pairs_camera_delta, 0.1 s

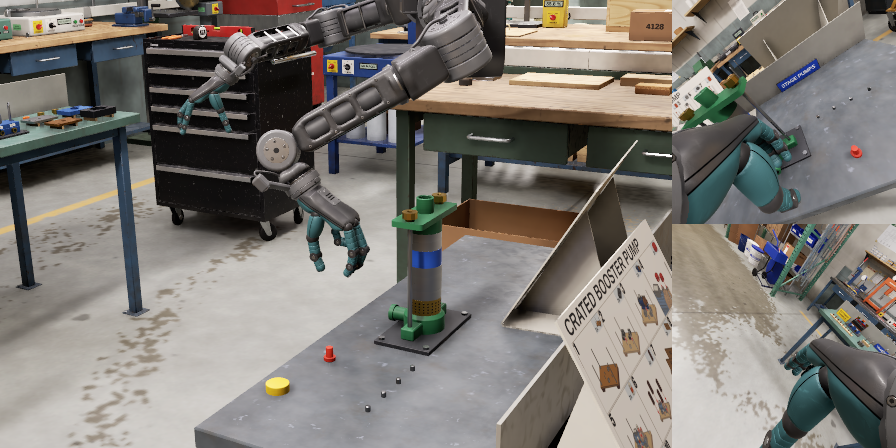R -336 -245 2335, 2 95 30, -100 3 -2, 96, tips 15 -12 123, 21 106 124, 4 106 125, -13 107 122. L -2 72 1568, 2 95 31, -93 -9 35, 37, tips 15 -21 124, 24 -73 126, 7 -73 125, -10 -40 66. Base. Camera 663, -2 -95 -30

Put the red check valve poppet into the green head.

R: position x=+0 y=+0 z=+0 thumb thumb_x=+0 thumb_y=+0 thumb_z=+0 | L: position x=-6 y=+45 z=-34 rotation rx=-0.4 ry=+9.2 rz=+3.3 grip=-1 thumb thumb_x=+0 thumb_y=+0 thumb_z=+0 index index_x=+0 index_y=+0 index_z=+0 middle middle_x=+0 middle_y=+0 middle_z=+0 ring ring_x=+0 ring_y=+0 ring_z=-1
